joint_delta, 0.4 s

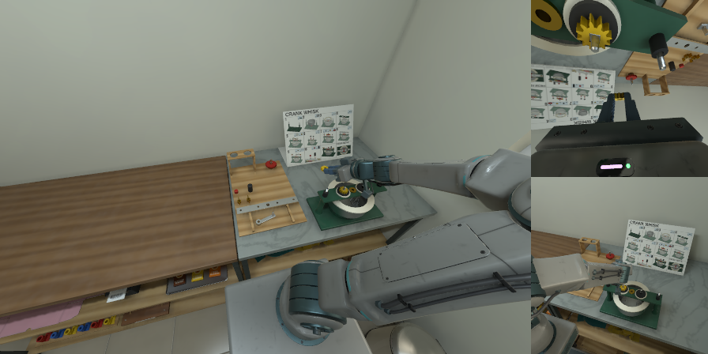R joints 114 33 73 128 40 26 77, 442 -247 204, 74 26 -62, -33 94 0, 17. Torso joints 533. Base. Head -14 46. Camera 2 130 696, 68 -17 -72, -25 -97 0

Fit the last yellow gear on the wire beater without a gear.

R577499436411436643501495 B500500500
